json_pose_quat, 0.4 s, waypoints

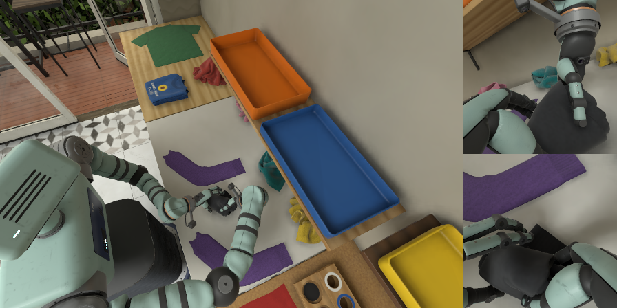R 484 -32 815, -83 1 -55, 51 41 -76, 14, tips 13 26 105, 17 53 105, 4 53 105. L 468 7 815, 48 -20 -85, -80 -50 -34, 76, tips 12 5 105, 18 -84 105, 3 -84 106. Base. Camera 403 -276 1696, 21 46 -86, 91 -40 1
{"right": {"position": [0.484, -0.032, 0.815], "rotation": [0.400, -0.480, -0.739, 0.252], "gripper": 0.014, "thumb": [0.013, 0.026, 0.105], "index": [0.017, 0.053, 0.105], "middle": [0.004, 0.053, 0.105]}, "left": {"position": [0.468, 0.007, 0.815], "rotation": [0.040, -0.822, 0.501, -0.270], "gripper": 0.076, "thumb": [0.012, 0.005, 0.105], "index": [0.018, -0.084, 0.105], "middle": [0.003, -0.084, 0.106]}, "base": [0.000, 0.000, 0.000]}

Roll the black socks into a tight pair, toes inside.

{"right": {"gripper": 0.011, "thumb": [0.013, 0.028, 0.105], "index": [0.017, 0.051, 0.105]}, "left": {"position": [0.471, 0.004, 0.809], "rotation": [0.039, -0.821, 0.501, -0.270], "gripper": 0.073, "thumb": [0.012, 0.003, 0.105], "index": [0.018, -0.081, 0.106], "middle": [0.003, -0.083, 0.106]}}
